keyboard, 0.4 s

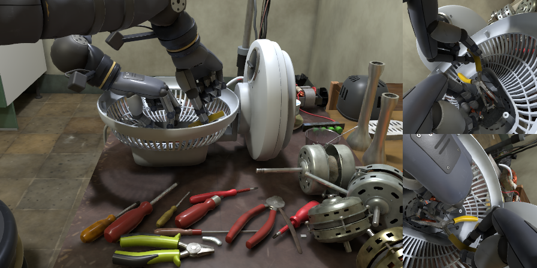R 13 295 655, 32 89 -33, 21 27 94, 1, tips 15 33 124, 17 54 126, 6 46 62, -10 43 56, -22 42 51. L -71 347 703, 32 95 4, -94 32 -8, 5, tips 15 -38 122, 24 -57 124, 6 -59 124, -10 -41 61, -21 -41 55. Camera 396, 1 45 89, 100 -2 0

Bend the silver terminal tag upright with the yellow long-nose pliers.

R> d2 f2 s2 i3 q1 j1 x1 L> f1 x2
